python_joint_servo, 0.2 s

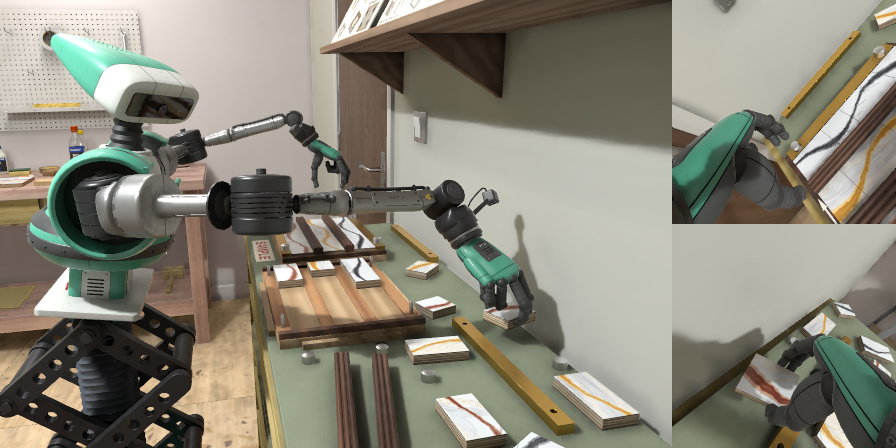R joints 106 36 -104 53 62 -73 96, 724 -388 72, 19 8 -98, 37 -93 0, 50, tips 15 15 124, 24 80 126, 6 80 125, -10 40 62, -21 40 55. L joints 112 76 -88 88 96 -66 -5, 572 407 169, 0 0 -100, -95 30 0, 64, tips 15 -7 124, 24 -87 126, 6 -86 125, -10 -40 66, -21 -39 60. Torso joints 203. Base. Camera 258 -1189 463, 20 95 -25, 98 -21 -2
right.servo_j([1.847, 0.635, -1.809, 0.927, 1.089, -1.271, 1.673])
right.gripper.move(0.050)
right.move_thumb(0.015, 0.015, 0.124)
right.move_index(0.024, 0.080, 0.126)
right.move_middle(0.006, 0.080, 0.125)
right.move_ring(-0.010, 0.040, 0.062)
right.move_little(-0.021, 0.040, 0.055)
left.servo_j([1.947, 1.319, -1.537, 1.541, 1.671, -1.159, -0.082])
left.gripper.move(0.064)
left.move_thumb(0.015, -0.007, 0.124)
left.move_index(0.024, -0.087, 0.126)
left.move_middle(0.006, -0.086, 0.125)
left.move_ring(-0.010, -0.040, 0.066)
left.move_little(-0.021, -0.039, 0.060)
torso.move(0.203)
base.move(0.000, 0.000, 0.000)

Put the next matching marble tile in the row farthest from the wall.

right.servo_j([1.955, 0.693, -1.845, 1.090, 1.116, -1.328, 1.687])
right.gripper.move(0.035)
right.move_thumb(0.016, 0.026, 0.123)
right.move_index(0.024, 0.074, 0.126)
right.move_middle(0.006, 0.074, 0.124)
right.move_ring(-0.010, 0.040, 0.059)
right.move_little(-0.021, 0.040, 0.053)
left.servo_j([1.953, 1.320, -1.534, 1.542, 1.670, -1.165, -0.080])
left.move_index(0.024, -0.086, 0.126)
left.move_little(-0.021, -0.039, 0.059)
torso.move(0.201)
